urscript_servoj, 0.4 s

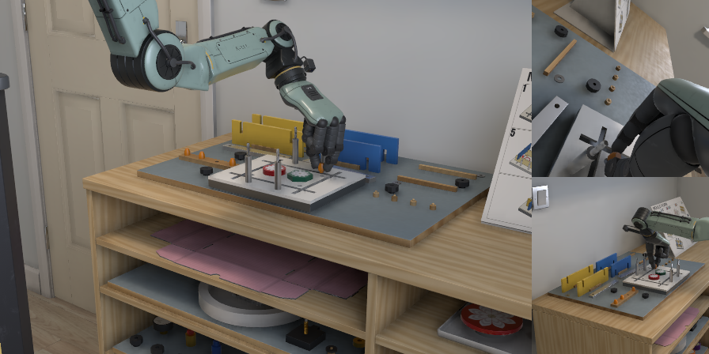R joints -10 19 77 -37 -100 94, 602 -36 69, 0 0 -100, 1 -100 0, 0, tips 19 43 148, 22 70 150, 8 54 76, -13 52 67. Torso joints 764. Base. Camera -442 -1012 495, 64 70 -31, 74 -68 0
servoj([-0.1701, 0.3247, 1.3388, -0.6443, -1.7403, 1.6408])
rq_move(255)
set_thumb([0.019, 0.043, 0.148])
set_index([0.022, 0.070, 0.150])
set_middle([0.008, 0.054, 0.076])
set_ring([-0.013, 0.052, 0.067])
set_torso([0.764])
set_base([0.000, 0.000, 0.0000])

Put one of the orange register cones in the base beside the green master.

servoj([-0.1673, 0.3247, 1.3344, -0.6439, -1.7341, 1.6412])
set_thumb([0.021, 0.053, 0.146])
set_index([0.023, 0.061, 0.147])
set_base([0.000, 0.000, -0.0003])
